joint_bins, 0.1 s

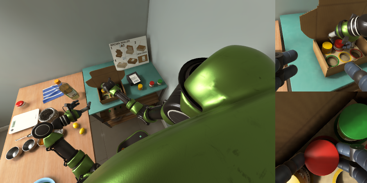R joints -16 12 86 0 -48 151, 650 -103 860, 31 -24 -92, -78 -61 -10, 40, tips 0 -29 145, 12 28 147, -12 27 146. L joints 13 -4 123 72 -105 46, 514 120 1052, 68 -53 -50, -61 -79 0, 66, tips 0 42 145, 12 -41 146, -12 -41 146. Torso joints 665. Base. Camera 88 -38 1655, 41 -29 -86, -58 -81 0

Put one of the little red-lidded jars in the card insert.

128 128 128 128 128 128 91 128 126 128 128 129 128 128 129 128 128 128 128 128 128 128 134 128 128 128 128 128 128 128 128 128 128 128 128 128
